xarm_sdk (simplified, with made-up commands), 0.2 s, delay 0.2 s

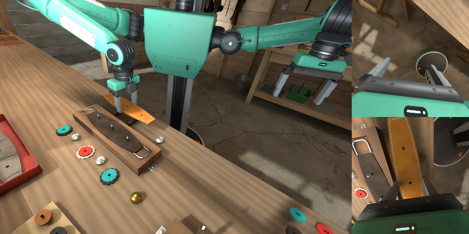R 462 -97 64, 0 0 -100, -93 37 0, 64. L 414 474 216, 0 0 -100, 0 -100 0, 110. Base. Camera 938 207 430, -78 -16 -60, -27 96 8
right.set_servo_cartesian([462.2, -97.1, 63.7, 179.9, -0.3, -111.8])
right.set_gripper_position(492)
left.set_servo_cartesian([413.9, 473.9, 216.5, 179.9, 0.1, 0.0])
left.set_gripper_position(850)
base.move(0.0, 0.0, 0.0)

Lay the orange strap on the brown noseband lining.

right.set_servo_cartesian([549.9, -91.7, 84.6, 180.1, -0.4, -112.5])
right.set_gripper_position(447)
left.set_servo_cartesian([414.2, 474.0, 216.2, 180.0, 0.1, 0.0])
base.move(0.2, 0.1, 0.0)
